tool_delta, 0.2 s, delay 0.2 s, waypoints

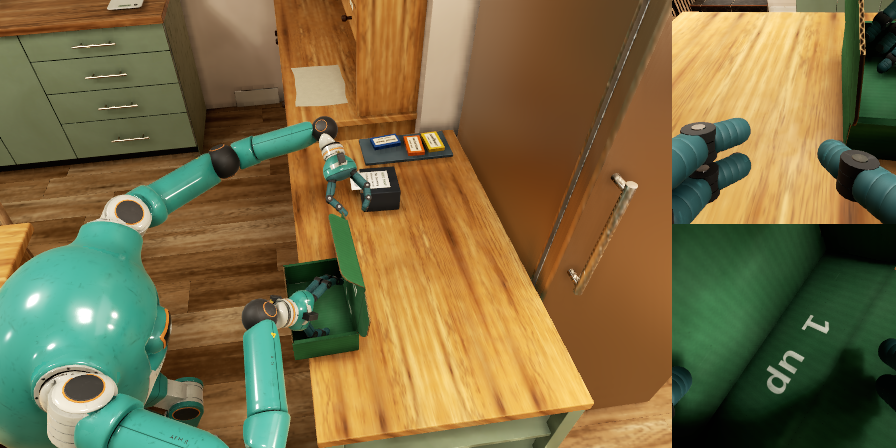R -43 983 705, 57 62 54, 22 -75 63, 109, tips 0 -64 145, 12 63 147, -12 63 147. L 21 898 955, 32 49 -81, -95 13 -30, 39, tips 0 29 145, 12 -28 147, -12 -27 147. Base. Camera 1898, -2 71 71, 100 3 0

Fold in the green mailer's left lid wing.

R504491508499502502515t500485497i500500500m500499500 L508500540490495480501t500501501i500500500m500500500 B500500500
